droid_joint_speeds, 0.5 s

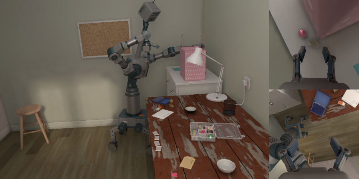R joints 48 134 6 104 -39 112 -165, 285 -423 338, 0 0 -100, 0 -100 0, 96. L joints 131 -3 130 30 70 99 59, 727 224 134, 1 -42 -91, -97 22 -11, 55. Torso joints 122. Base. Camera 691 -2272 731, -26 91 -32, 96 26 -7

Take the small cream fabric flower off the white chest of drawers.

[0.00, 0.00, 0.00, 0.00, 0.00, 0.00, 0.00, 0.00, -0.10, -0.03, 0.02, -0.05, 0.00, -0.04, -0.25, 0.43, 0.000, 0.000, 0.000, 0.000]
